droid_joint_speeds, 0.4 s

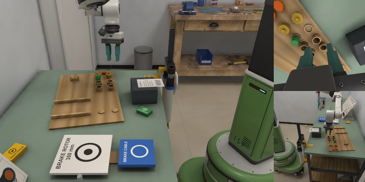R joints 23 76 109 87 -77 -79 14, 503 -414 141, 6 13 -99, -78 62 4, 32. Torso joints 596. Base. Camera 840 590 558, -36 -79 -49, -91 42 0

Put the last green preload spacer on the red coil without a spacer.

[0.19, -0.09, 0.01, -0.79, -0.03, 0.00, 0.20, 0.66, 0.002, 0.000, 0.000, 0.000]
